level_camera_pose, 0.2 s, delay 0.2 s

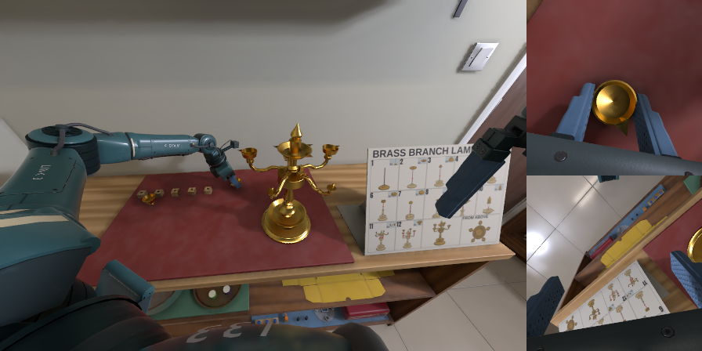R 260 144 110, 0 100 0, -90 0 44, 110. L -111 449 550, 38 91 18, 43 0 -90, 40. Base. Head 26 37. Camera 486, 0 60 80, 100 0 0
R565536277500600500410500544110 L472612388538591518543500410040 B500500500 E500500

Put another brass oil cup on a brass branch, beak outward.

L472607386538591518543500410030
